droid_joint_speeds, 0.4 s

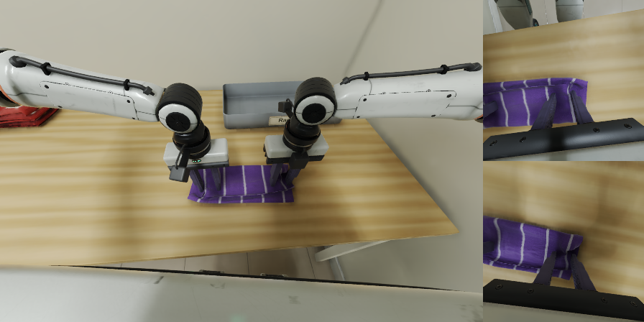R joints 99 32 -105 112 94 -76 70, 396 -98 16, 0 3 -100, 15 -99 -3, 37. L joints 103 34 -109 119 94 -73 91, 367 106 17, 1 -2 -100, -14 99 -2, 37. Torso joints 274. Base. Head 3 53. Camera 144 4 435, 61 3 -80, 5 -100 0

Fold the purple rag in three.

[0.00, 0.04, -0.01, 0.02, -0.02, 0.00, -0.02, 0.64, 0.00, 0.05, 0.00, 0.01, 0.01, 0.00, -0.04, 0.64, 0.000, 0.000, 0.000, 0.000, 0.00, 0.00]
